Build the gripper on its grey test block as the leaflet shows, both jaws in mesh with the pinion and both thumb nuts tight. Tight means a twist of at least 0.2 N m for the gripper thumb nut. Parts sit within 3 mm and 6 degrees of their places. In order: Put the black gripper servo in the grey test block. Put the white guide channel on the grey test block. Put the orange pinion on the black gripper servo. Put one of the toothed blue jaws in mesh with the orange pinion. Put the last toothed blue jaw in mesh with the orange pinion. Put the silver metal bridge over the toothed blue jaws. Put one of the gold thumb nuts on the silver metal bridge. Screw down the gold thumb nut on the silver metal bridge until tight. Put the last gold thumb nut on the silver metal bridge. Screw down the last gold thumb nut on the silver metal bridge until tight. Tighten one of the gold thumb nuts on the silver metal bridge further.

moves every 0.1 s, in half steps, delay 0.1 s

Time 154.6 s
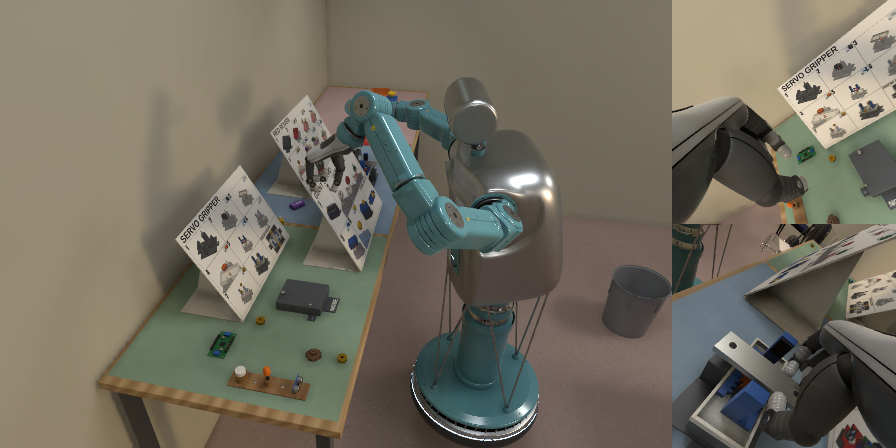C535 R515737698510600499478501402011t518528607i518565608m506544563e570680685 L489649498500600500600500495014t515474624i515432626m507457574e545643447

R500506500
hold
hold
hold
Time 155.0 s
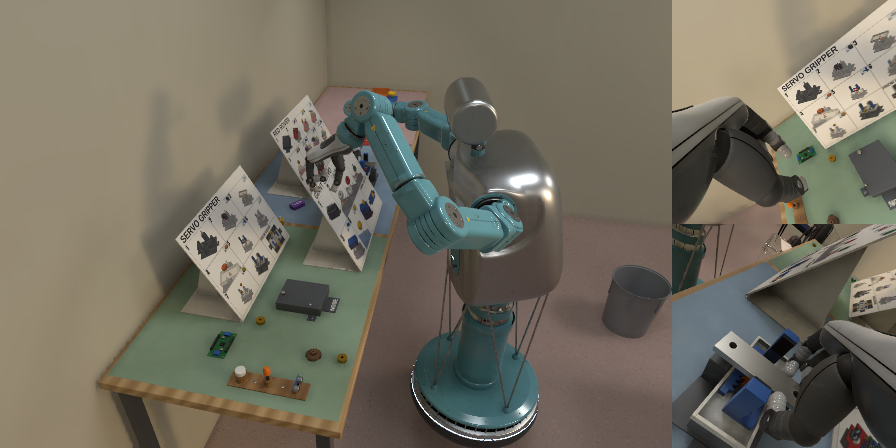C535 R515738698511599499479502402011t518528607i518565608m506544563e569681685 L489649498500600500600500495014t515474624i515432626m507457574e545643447

R500506500
R500512500
R500516500
R500514500
R500512500
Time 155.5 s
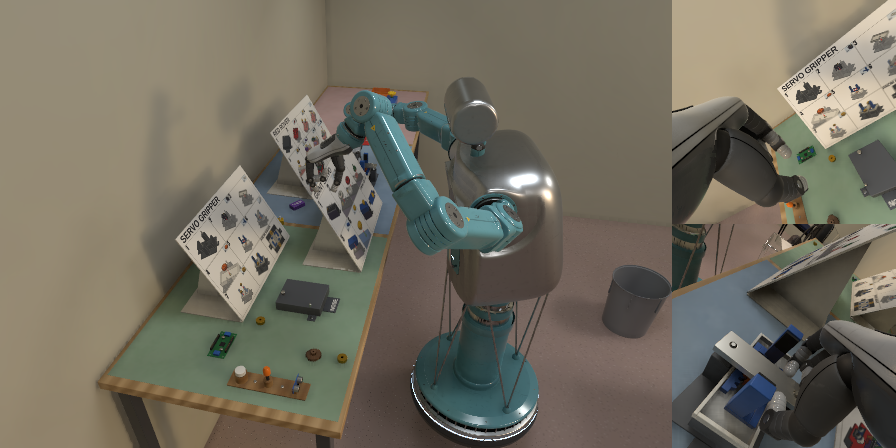C535 R515740698511599499479502402011t518528607i518565608m506544563e569681685 L489649498500600500600500495014t515474624i515432626m507457574e545643447

R500510500
hold
hold
hold
